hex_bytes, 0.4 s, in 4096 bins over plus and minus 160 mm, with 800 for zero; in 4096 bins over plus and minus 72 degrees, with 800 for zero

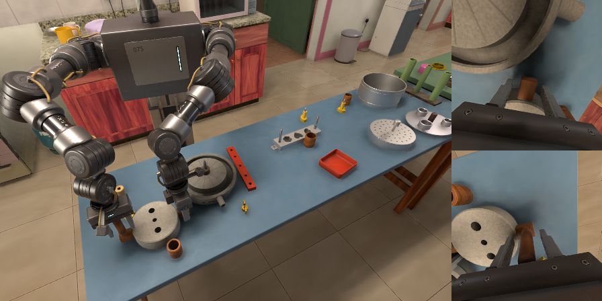R -338 689 398, 0 100 0, -89 0 -45, 53. L -163 724 485, 0 100 0, 45 0 -89, 56. Base. Camera 762, -2 68 73, 100 2 0

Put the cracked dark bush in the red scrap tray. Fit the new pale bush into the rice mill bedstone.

7D77FE5358008008008588F673E4DB800800800765800800800
